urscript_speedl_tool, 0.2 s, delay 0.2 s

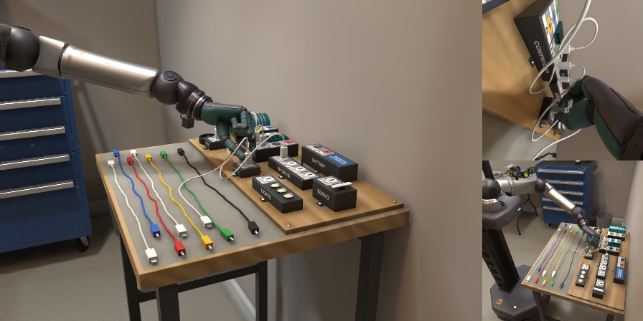R 5 320 919, 31 66 -68, 95 -17 27, 0, tips 10 37 124, 16 59 126, 7 45 63, -10 43 56, -22 42 51. Base. Camera 1190, -1 34 94, 100 2 0

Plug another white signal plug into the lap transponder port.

speedl(in_tool([-0.004, -0.001, 0.001, 0.01, -0.03, 0.03]), a=5)
rq_move(255)
set_thumb([0.000, 0.000, 0.000])
set_index([0.000, 0.000, 0.000])
set_middle([0.000, 0.000, 0.000])
set_ring([0.000, 0.000, 0.000])
set_little([0.000, 0.000, 0.000])
set_base([0.000, 0.000, 0.00])
